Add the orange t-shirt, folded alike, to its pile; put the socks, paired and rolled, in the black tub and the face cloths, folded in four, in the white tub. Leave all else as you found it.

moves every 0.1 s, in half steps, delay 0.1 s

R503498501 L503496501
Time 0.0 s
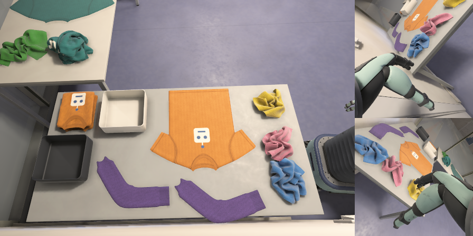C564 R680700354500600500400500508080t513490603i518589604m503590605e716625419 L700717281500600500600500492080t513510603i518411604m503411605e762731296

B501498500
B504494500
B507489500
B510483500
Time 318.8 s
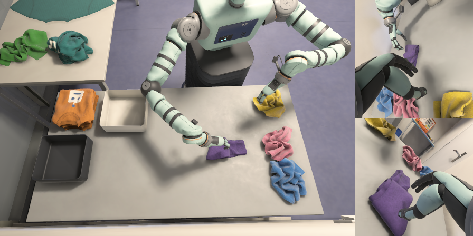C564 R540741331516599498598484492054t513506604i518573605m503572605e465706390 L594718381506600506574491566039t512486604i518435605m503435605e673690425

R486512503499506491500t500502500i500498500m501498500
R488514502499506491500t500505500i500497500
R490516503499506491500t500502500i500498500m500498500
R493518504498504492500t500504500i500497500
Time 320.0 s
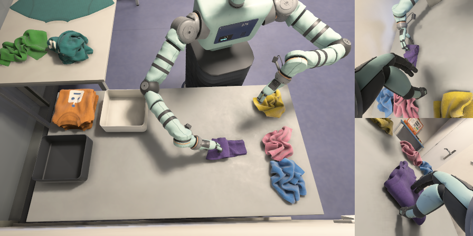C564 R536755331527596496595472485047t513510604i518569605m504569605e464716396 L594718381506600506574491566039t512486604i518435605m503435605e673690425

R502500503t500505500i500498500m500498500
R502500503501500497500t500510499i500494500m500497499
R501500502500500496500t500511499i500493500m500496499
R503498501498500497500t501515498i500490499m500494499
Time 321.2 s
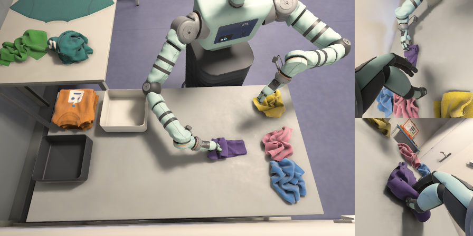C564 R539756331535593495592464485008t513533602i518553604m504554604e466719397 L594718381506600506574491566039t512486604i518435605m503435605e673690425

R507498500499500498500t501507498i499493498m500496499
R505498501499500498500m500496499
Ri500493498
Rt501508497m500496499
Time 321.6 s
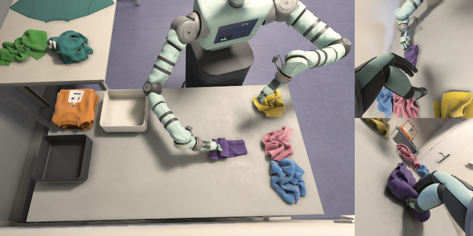C564 R540756331537593494592463485006t513533602i518552604m504552604e466720398 L594718381506600506574491566039t512486604i518435605m503435605e673690425

Ri500492498
hold
R504488502502498512500
R508478502503496526500t501509497m500496499
R510474501503496530500
R510472501503498530500i500492498
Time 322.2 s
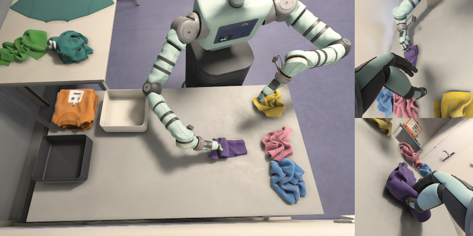C564 R540754331525597496596474487006t513533602i518551604m504551604e467714393 L594718381506600506574491566039t512486604i518435605m503435605e673690425

R513474502504498532500t501510497m500496499
R514474504504496532500
R514474501504496532500t501511496i499492497
R514476501504496532500i499491497m500496499
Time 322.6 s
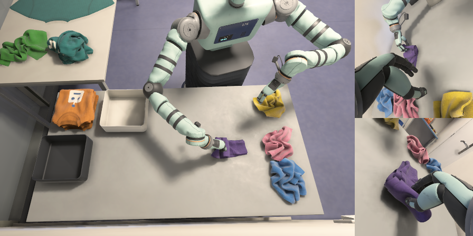C564 R542750331505600499599495488005t514532603i518551605m503550604e469707387 L594718381506600506574491566039t512486604i518435605m503435605e673690425

R518476503502496531500t501512496
R518476503500494528500
R521476504502494527500m500496498
R525478504502494527500t501513495i500491497m500495498
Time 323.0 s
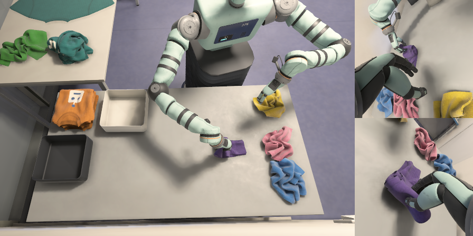C564 R545745331479598501597521492005t514532603i517550605m503550605e479697379 L594718381506600506574491566039t512486604i518435605m503435605e673690425

R528478505502494527500
R528480505502492527500
R528484505500492528500
R529490506500494528500
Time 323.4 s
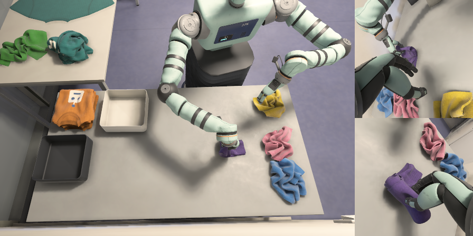C564 R550741331459591501591541498005t514532604i518550605m503549604e491691374 L595718381506600506574491566039t512486604i518435605m503435605e673690425

R529494506500494523500
R526498506499492519500
R525502507499492519500
R526504508499494519500
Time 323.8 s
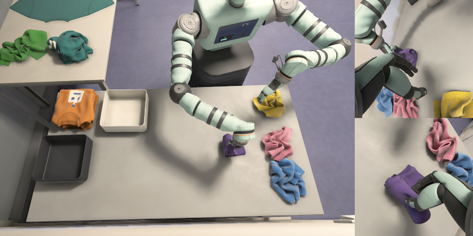C564 R556741332444583498583556502004t514532604i518550604m503549604e504689372 L595718381506600506574491566039t512486604i518435605m503435605e673690425

R526506508498494517500
R526506508498492517500
R526508508498492517500
R526510508498494517500
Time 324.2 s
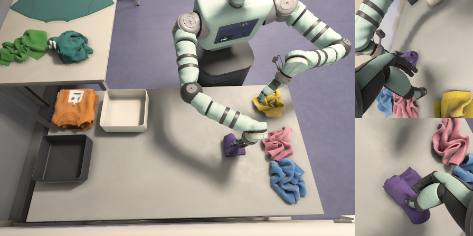C564 R561742333433574495574567506004t514532604i518550604m503548604e515688372 L595718381506600506574491566039t512486604i518435605m503435605e673690425

R524512509499494514500
R523512508498494508500
R523516508499496505500
R520520507499496505500
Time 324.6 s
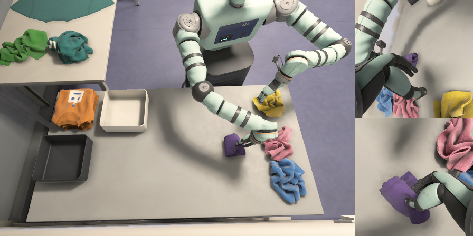C564 R566745334427568491567573508004t514532604i518550604m503548604e523689374 L595718381506600506574492566039t512486604i518435605m503435605e673690425

R520520507499494505500
R520520507499496505500
R513514506
R503502505498498501500
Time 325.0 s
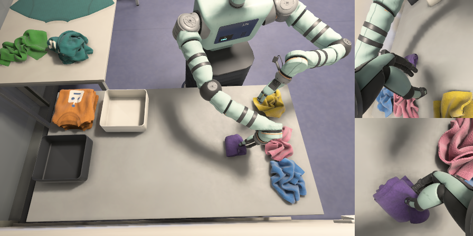C564 R572751335424564489563577510004t514532604i518550604m503548604e533692377 L595718381506600506574492566039t512486604i518435605m503435605e673690425

hold
R497496502
hold
hold
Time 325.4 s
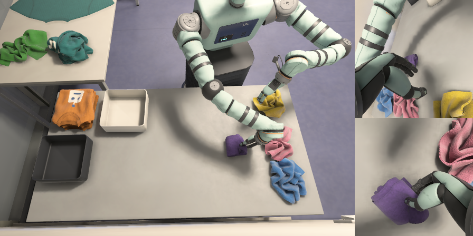C564 R572751335424564488563577510004t514532604i518550604m503548604e533692377 L595718381506600506574492566039t512486604i518435605m503435605e673690425

R499496503501502490500t500511496i500493498m501497499
R504496502504502479500t500510496
R505496504505502472500t500507498i500495499m500499500
R504498502505504472500t499501499i499498499m500501500
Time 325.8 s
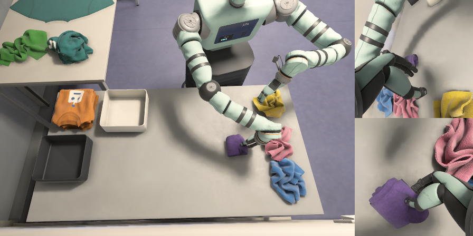C564 R573751335433574490573568510005t514532604i518550605m504549605e527693376 L595718381506600506574492566039t512486604i518435605m503435605e673690425

R504498502503504473500t499491501i500506501m500508501
R505496501503502473500t499496500i500502500m500503500
R505498504505502472500t499491500i500507500m500507500
R505500504505502469500t499497500i500502500m500501500
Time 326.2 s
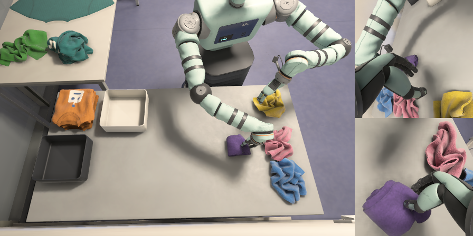C564 R575752335449586494585551510015t513526604i518554605m504554605e518695374 L595718381506600506574492566039t512486604i518435605m503435605e673690425

R504500502504502467500t499493500i500506500m500506500
R501498502503502468500t500498500i500502500m500502500
R501498502503500468500t500493500i500507500m500507500
R501498502504500467500t500499500i500501500m500501500
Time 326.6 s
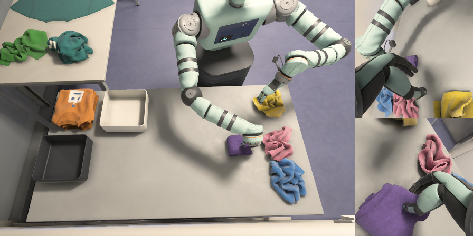C564 R577752335471596496595529511026t513520604i518559605m503559605e509700375 L595718381506600506574492566039t512486604i518435605m503435605e673690425

R502498503504502467500t500494500i500506500m500506500
R502498503503502468500t500498500i500501500m500501500
R501490502503502477500t500493500i500507500m500507500
R503478501502502487500t500498500i500501500m500501500
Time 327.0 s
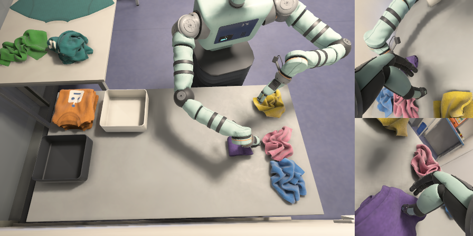C564 R578752335491600499599509510034t513516604i518563605m503563605e503705376 L595718381506600506574492566039t512486604i518435605m503435605e673690425

R504470502t500494500i500506500m500506500
R504466502500502496500t500499500i500501500m500501500
R501470502t500494500i500506500m500506500
R496478500501502497500t500499500i500501500m500501500
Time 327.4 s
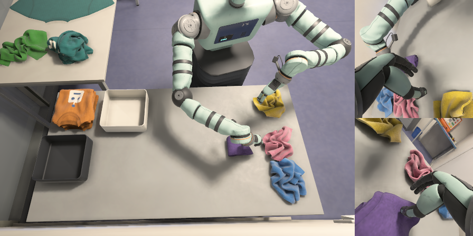C564 R579746335497600499600503509043t512512604i518567605m503567605e501704376 L595718381506600506574492566039t512486604i518435605m503435605e673690425

R491482501t500494500i500506500m500506500
R489484501500502500500t500499500i500501500m500501500
R484484500499504498500t500494500i500506500m500506500e486490496
R481484499t500499500i500501500m500501500
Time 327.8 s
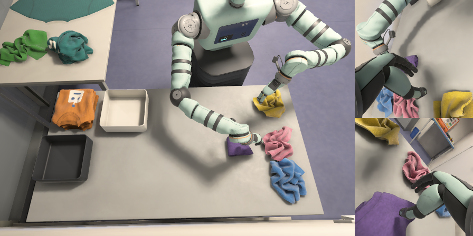C564 R578743335497600500600503507050t512508604i518571605m503571605e499703376 L595718381506600506574492566039t512486604i518435605m503435605e673690425

R478486499t500494500i500506500m500506500
R473488497502502499500t500498500i500501500m500501500
R468490497501502497500t500493500i500506500m500506500
R466490497499502498500t500497500i500502500m500501500
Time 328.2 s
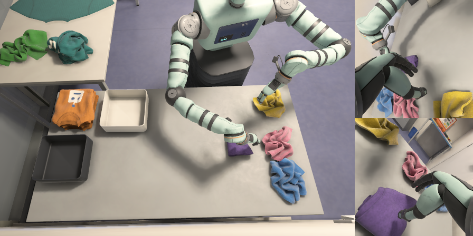C564 R571741334499600500600501505059t512503604i518576606m503575605e492702376 L595718381506600506574492566039t512486604i518435605m503435605e673690425

R466492497500502500500t500494500i500506500m500506500
R463494496502502499500t501490500i500510500m500510500
R473496497t501489499i500510499m500512500
Ri500507499
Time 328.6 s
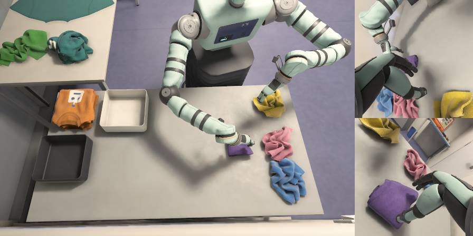C564 R564740333500600500600500504080t513493604i518586605m503585606e487701377 L594718381506600506574492566039t512486604i518435605m503435605e673690425

Rt500497499
hold
hold
R499496503t500498499i500503499m500501499
Rt500492496i500510495m500506497
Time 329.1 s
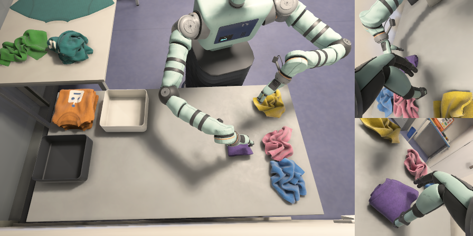C564 R564740333500600500600500504080t513490603i518589604m503589605e487701377 L595718381506600506574492566039t512486604i518435605m503435605e673690425

Rt498486492i500517490m500513492
Rt500482488i500517488m500515490
Rt500485488i500514489m500515489
Rt501491492i500510491m500511492
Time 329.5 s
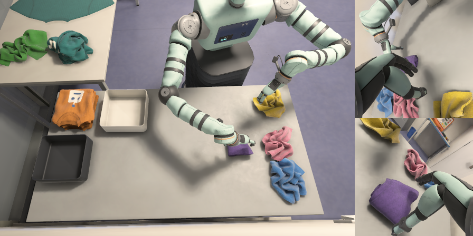C564 R564740333500600500600500504080t512474595i518604596m503602597e487701377 L595718381506600506574491566039t512486604i518435605m503435605e673690425

Ri500505495
hold
R499498503t500501500i500499500m501500500
R501508506499498498500m500499500
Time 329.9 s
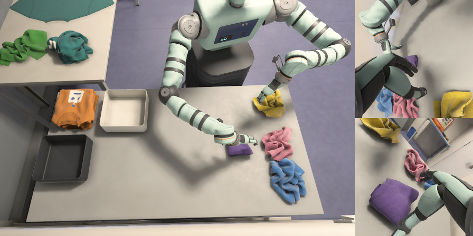C564 R564740333500600500600500504080t513469589i518610590m503611591e487701377 L595718381506600506574491566039t512486604i518435605m503435605e673690425

R504520507499494498500t500501501i500498501m500498501
R505528509498492501500t500502502i500498502
R505528509498492501500t500500501i500500501
R502526508500492500500t500502501i500499500
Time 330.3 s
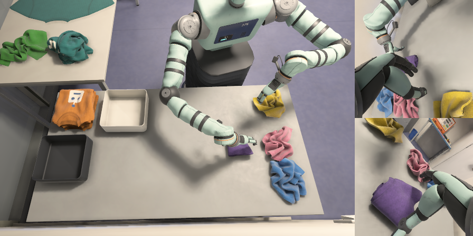C564 R565745334500600500600500508080t513470590i518608591m503609592e488705378 L595718381506600506574491566039t512486604i518435605m503435605e673690425

R501524506500492500500t500500501i500498501
R500524504500494500500t500501501i500497502
R499522503t500504503i500496503m500498501
R499520503t500502501i500499501m500498502
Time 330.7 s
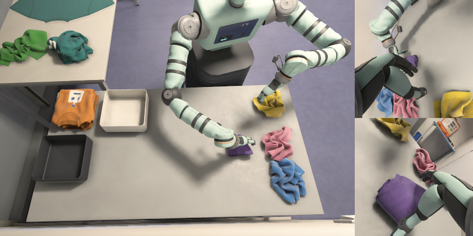C564 R566751335500600500599500513080t513471591i518607592m503609592e490707379 L595718381506600506574492566039t512486604i518435605m503435605e673690425

R499520503t500502502m500499501
R499520503t500498499
R499518503t500499499i500499500
R499510503t500504502i500496502m500498501
